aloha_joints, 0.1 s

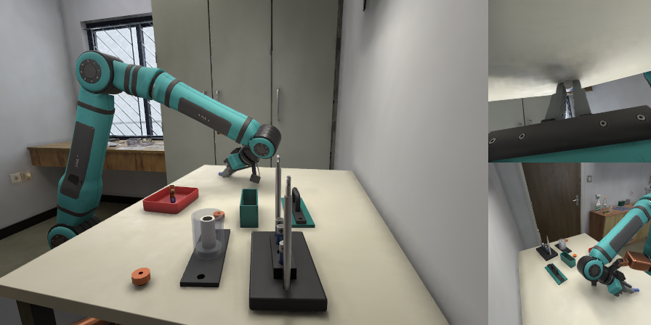R joints -14 14 103 30 108 -147, 574 236 855, -75 31 -59, -38 -92 0, 13. Camera 961 -565 1090, -36 91 -22, 93 36 -2
[-0.241, 0.250, 1.804, 0.525, 1.879, -2.560, 0.12]

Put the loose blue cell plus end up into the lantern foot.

[-0.241, 0.250, 1.801, 0.525, 1.883, -2.557, 0.08]
